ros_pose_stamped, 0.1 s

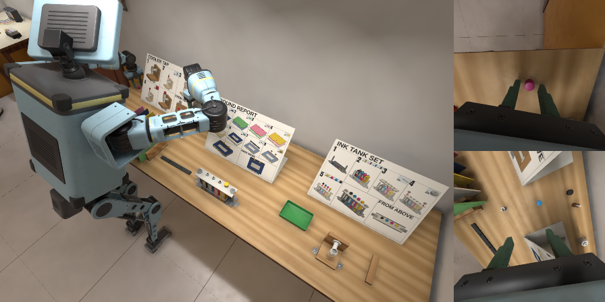R 492 -192 205, -1 0 -100, 99 -17 -1, 66. L 589 448 26, 0 0 -100, 97 -25 0, 36. Base. Camera -208 -887 1037, 51 37 -77, 58 -81 -1
right_pose: {position: {x: 0.4918, y: -0.1924, z: 0.2055}, orientation: {x: -0.766, y: -0.643, z: 0.003, w: 0.001}}
right_gripper: {position: 0.0664}
left_pose: {position: {x: 0.5886, y: 0.4481, z: 0.0263}, orientation: {x: 0.790, y: 0.612, z: 0.000, w: 0.002}}
left_gripper: {position: 0.0363}
base: {forward: 0.0000, left: 0.0000, turn_left: 0.000}

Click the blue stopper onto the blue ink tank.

right_pose: {position: {x: 0.4917, y: -0.1924, z: 0.2056}, orientation: {x: -0.766, y: -0.643, z: 0.003, w: 0.001}}
left_pose: {position: {x: 0.5887, y: 0.4481, z: 0.0156}, orientation: {x: 0.790, y: 0.613, z: 0.001, w: 0.002}}
base: {forward: -0.0001, left: -0.0002, turn_left: 0.000}
